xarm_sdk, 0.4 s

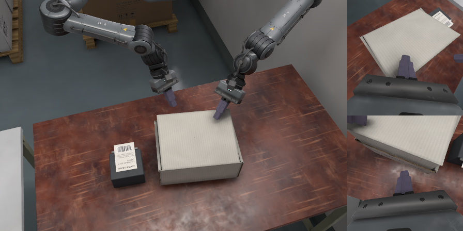R 496 -64 158, 44 28 -85, 51 -86 -1, 0. L 594 90 179, 47 -50 -73, -73 -69 0, 0. Base. Camera 1238 -159 1102, -58 8 -81, 14 99 0
right.set_servo_cartesian([496.1, -63.9, 157.7, -179.1, -31.3, 30.4])
right.set_gripper_position(0)
left.set_servo_cartesian([593.9, 90.3, 178.9, -180.0, -43.2, -46.5])
left.set_gripper_position(0)
base.move(0.0, 0.0, 0.0)

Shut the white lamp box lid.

right.set_servo_cartesian([509.9, -122.2, 164.2, -159.8, -40.5, -4.0])
right.set_gripper_position(181)
left.set_servo_cartesian([586.9, 87.4, 152.8, -179.8, -44.2, -46.6])
base.move(-0.1, -0.1, 0.0)
